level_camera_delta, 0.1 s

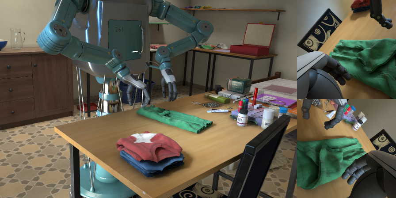R -32 372 1198, 2 100 0, 98 -2 -22, 44, tips 15 18 125, 22 77 126, 4 76 126. L 111 371 1324, 1 100 -1, -44 2 90, 45, tips 15 -17 124, 21 -77 125, 4 -77 125. Base. Camera 440, 1 28 96, 100 -4 0

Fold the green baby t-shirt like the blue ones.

R500504516500502499501t500500500i500500500m500499500 L473505505499496499501t500500500i500500500m500500500
